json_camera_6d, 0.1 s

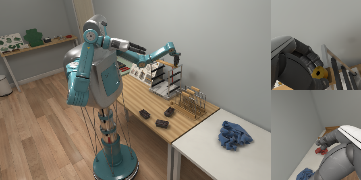R 0 -210 955, 67 6 74, 69 32 -65, 96, tips 15 -12 123, 21 106 124, 4 106 125. L 375 -241 1751, 8 85 52, -51 49 -71, 23, tips 16 -27 124, 24 -65 125, 6 -65 125. Base. Camera 1871, -8 -85 -52
{"right": {"position": [0.000, -0.210, 0.955], "rotation": [0.281, -0.944, -0.174, 0.691, 0.324, -0.646], "gripper": 0.096, "thumb": [0.015, -0.012, 0.123], "index": [0.021, 0.106, 0.124], "middle": [0.004, 0.106, 0.125]}, "left": {"position": [0.375, -0.241, 1.751], "rotation": [0.858, 0.205, -0.471, -0.507, 0.487, -0.711], "gripper": 0.023, "thumb": [0.016, -0.027, 0.124], "index": [0.024, -0.065, 0.125], "middle": [0.006, -0.065, 0.125]}, "base": [0.000, 0.000, 0.000]}

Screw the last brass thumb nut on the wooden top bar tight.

{"right": {"position": [0.001, -0.210, 0.955], "rotation": [0.282, -0.944, -0.173, 0.690, 0.325, -0.647], "gripper": 0.096, "thumb": [0.015, -0.012, 0.123], "index": [0.021, 0.106, 0.124], "middle": [0.004, 0.106, 0.125]}, "left": {"position": [0.375, -0.240, 1.751], "rotation": [0.512, 0.410, -0.755, -0.855, 0.328, -0.402], "gripper": 0.008, "thumb": [0.016, -0.036, 0.122], "index": [0.023, -0.062, 0.125], "middle": [0.007, -0.063, 0.124]}, "base": [0.000, 0.000, 0.000]}
